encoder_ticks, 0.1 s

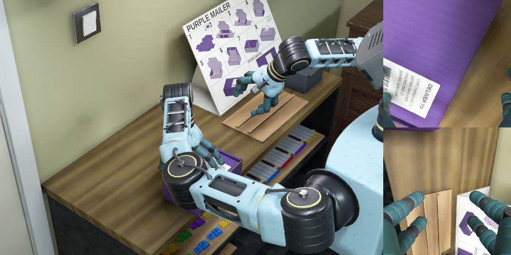R joints 80 55 -72 122 62 -84 60, 515 -172 967, 53 5 -84, 84 8 54, 54, tips 19 -35 131, 19 35 131, -19 35 131, -19 -35 131. L joints 76 10 -76 59 81 -95 -106, 537 40 846, -14 -7 -99, 88 45 -15, 112, tips 19 78 123, 19 -79 123, -19 -80 123, -19 78 123. Torso joints 632. Base. Camera -275 907 1879, 54 -58 -61, -73 -69 1
2956,2671,1223,3435,2750,1089,2726,54,19,-35,131,19,35,131,-19,35,131,-19,-35,131,2912,2164,1185,2719,2965,965,847,112,19,78,123,19,-79,123,-19,-80,123,-19,78,123,632,0,0,2048

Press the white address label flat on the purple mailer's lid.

2956,2670,1223,3434,2751,1089,2725,54,19,-36,131,19,35,131,-19,35,131,-19,-36,131,2915,2167,1182,2730,2957,967,857,112,19,78,123,19,-74,126,-19,-71,128,-19,78,123,632,0,0,2048
